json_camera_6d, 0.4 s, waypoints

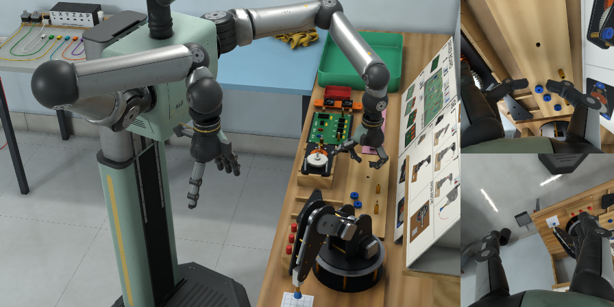R -44 69 1568, 4 82 57, 54 -50 68, 126, tips 0 -75 145, 23 74 147, 0 74 147, -23 74 147. L 422 34 2137, -1 82 58, 81 35 -47, 26, tips 0 23 129, 23 -102 129, 0 -21 131, -23 -102 129. Camera 1353, -4 -82 -57
{"right": {"position": [-0.044, 0.069, 1.568], "rotation": [-0.843, -0.275, 0.462, 0.535, -0.498, 0.682], "gripper": 0.126, "thumb": [0.000, -0.075, 0.145], "index": [0.023, 0.074, 0.147], "middle": [0.000, 0.074, 0.147], "ring": [-0.023, 0.074, 0.147]}, "left": {"position": [0.422, 0.034, 2.137], "rotation": [0.587, -0.462, 0.664, 0.809, 0.347, -0.474], "gripper": 0.026, "thumb": [0.000, 0.023, 0.129], "index": [0.023, -0.102, 0.129], "middle": [0.000, -0.021, 0.131], "ring": [-0.023, -0.102, 0.129]}}

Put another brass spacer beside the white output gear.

{"right": {"position": [-0.043, 0.071, 1.567], "rotation": [-0.843, -0.276, 0.461, 0.536, -0.498, 0.682], "gripper": 0.126, "thumb": [0.000, -0.075, 0.145], "index": [0.023, 0.074, 0.147], "middle": [0.000, 0.074, 0.147], "ring": [-0.023, 0.074, 0.147]}, "left": {"position": [0.457, 0.084, 2.114], "rotation": [0.698, -0.419, 0.581, 0.716, 0.411, -0.565], "gripper": 0.026, "thumb": [0.000, 0.023, 0.129], "index": [0.023, -0.102, 0.129], "middle": [0.000, -0.021, 0.131], "ring": [-0.023, -0.103, 0.129]}}
